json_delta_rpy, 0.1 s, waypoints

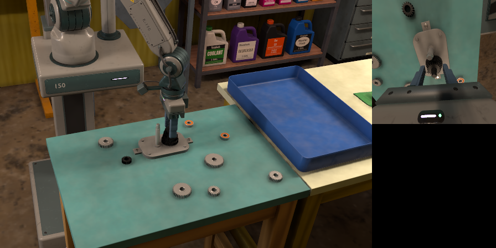R 470 217 865, 0 0 -100, -100 7 0, 45. Base. Camera 1510 -169 1676, -75 31 -58, 34 94 7

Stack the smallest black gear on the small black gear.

{"arm": {"position": {"x": 1.0, "y": -3.3, "z": 47.1}}, "base": {"forward": -1.0, "left": 0.0, "turn_left": 0.0}}
